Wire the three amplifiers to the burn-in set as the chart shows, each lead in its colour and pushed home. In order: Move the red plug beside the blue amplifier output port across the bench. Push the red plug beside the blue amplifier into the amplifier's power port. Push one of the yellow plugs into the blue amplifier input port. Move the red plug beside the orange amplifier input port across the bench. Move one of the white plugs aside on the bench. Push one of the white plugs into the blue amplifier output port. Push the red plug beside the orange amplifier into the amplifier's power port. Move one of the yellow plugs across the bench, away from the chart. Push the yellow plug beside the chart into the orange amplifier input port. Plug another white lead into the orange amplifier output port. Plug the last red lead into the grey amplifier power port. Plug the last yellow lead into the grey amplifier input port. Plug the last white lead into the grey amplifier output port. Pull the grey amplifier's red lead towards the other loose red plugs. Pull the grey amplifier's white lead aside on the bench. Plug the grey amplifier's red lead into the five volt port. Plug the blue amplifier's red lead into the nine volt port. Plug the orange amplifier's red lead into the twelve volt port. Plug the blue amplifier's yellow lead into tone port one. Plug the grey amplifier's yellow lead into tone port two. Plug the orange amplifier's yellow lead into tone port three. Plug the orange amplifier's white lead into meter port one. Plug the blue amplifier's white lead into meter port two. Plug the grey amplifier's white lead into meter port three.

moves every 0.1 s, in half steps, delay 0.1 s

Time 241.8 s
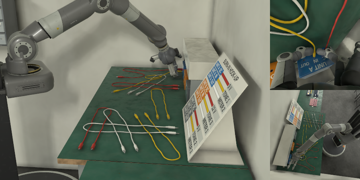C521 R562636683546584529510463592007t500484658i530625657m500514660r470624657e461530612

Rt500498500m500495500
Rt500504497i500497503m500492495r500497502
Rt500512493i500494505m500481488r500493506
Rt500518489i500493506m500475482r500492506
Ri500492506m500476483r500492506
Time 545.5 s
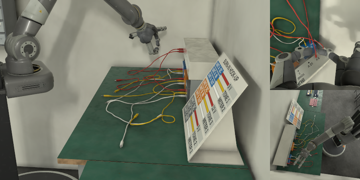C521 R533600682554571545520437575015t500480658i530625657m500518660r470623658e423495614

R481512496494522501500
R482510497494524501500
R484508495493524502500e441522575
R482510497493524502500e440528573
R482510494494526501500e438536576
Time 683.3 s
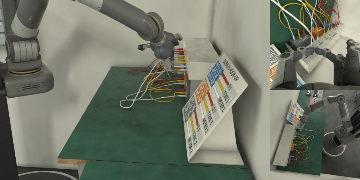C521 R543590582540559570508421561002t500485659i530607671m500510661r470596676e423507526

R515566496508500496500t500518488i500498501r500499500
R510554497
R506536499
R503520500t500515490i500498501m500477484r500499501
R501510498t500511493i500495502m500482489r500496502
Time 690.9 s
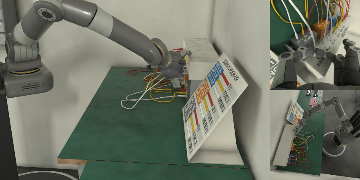C521 R553606582550552569506418557000t500487657i530597675m500509659r470595676e433524515

hold
R504502498i500501500m500475483r500501500
R501502498t500510494i500508496m500482488r500508496
Rt500500498i500520489m500497496r500517491
R501500498t500494501i500523486m500507500r500522486
R492496494t500493501i500520486m500509501r500519486
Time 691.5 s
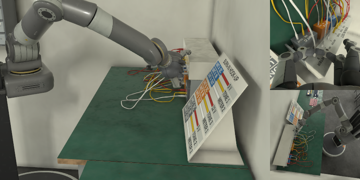C521 R552607582550552569506418557000t500486657i530603672m500510659r470603673e432524515

R480490490t500493502i500512491m500509502r500514489
R465480486t500496501i500507494m500504501
R451476486497500500500t500499500e456460502
R433476492489500502500i500501499m500499500
R420474503480498503500
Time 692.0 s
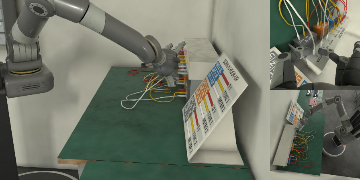C521 R545603579550553568506419558016t500479658i530624657m500519660r470624657e425519514

R416470509476498505500e432416551
R419468511472498507500e434416568
R450456517470494510500e460418593
R490438523468490516500e495428616
R512436524470490517500
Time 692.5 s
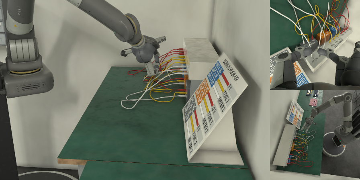C521 R525594580547569555508435575015t500480657i530625657m500518660r470624657e408496531

R513442522474492515500
R509456514482494511500
R507474508488498506500
R505486504
R502494501497500500500
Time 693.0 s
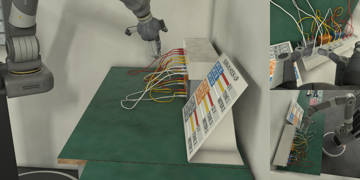C521 R527581585535584541510453588015t500480657i530625657m500518660r470624657e410488551

hold
hold
Rt500498500m500502500
Rt500490501m500510500
Rt500488500m500512500
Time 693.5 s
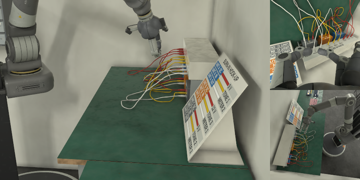C521 R527581585535585540510454588017t500479657i530625657m500519660r470624657e410487552

Rt500490500
Rt500494500
hold
hold
hold
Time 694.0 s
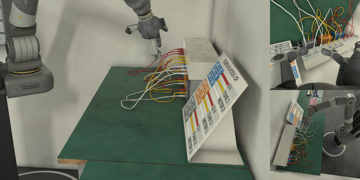C521 R527581585535585540510454588040t500467658i530625657m500530660r470624657e411487552

hold
hold
hold
hold
hold
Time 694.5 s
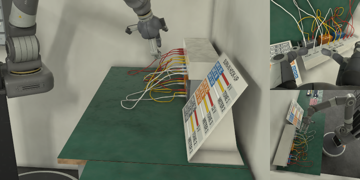C521 R527581585535585540510454588040t500467658i530625657m500530660r470624657e411487552

done
